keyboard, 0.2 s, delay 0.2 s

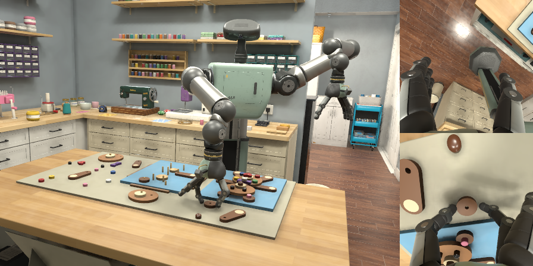R 54 437 1054, 0 100 0, -88 0 47, 43, tips 0 -28 145, 23 103 129, 0 33 147, -23 103 129. L 595 191 1469, 0 100 0, -99 0 -14, 126, tips 0 76 145, 23 -74 147, 0 -74 147, -23 -74 147. Base. Camera 1324, 1 19 98, 100 -4 0

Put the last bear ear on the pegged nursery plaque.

R> x20 thumb 0 3 0 middle 0 -1 0
